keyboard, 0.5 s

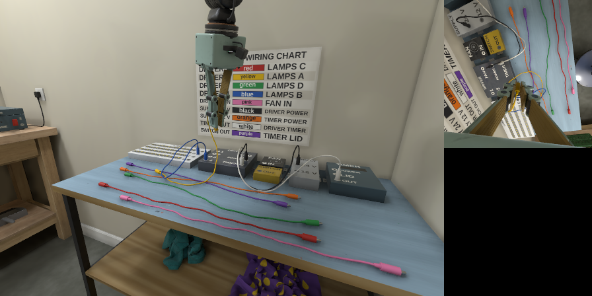R -16 101 656, -6 98 19, -74 8 -66, 12. Camera 1155, 0 29 96, 100 0 0

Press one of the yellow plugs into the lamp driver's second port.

> a5 f31 w119 i10 e2 j12 x12
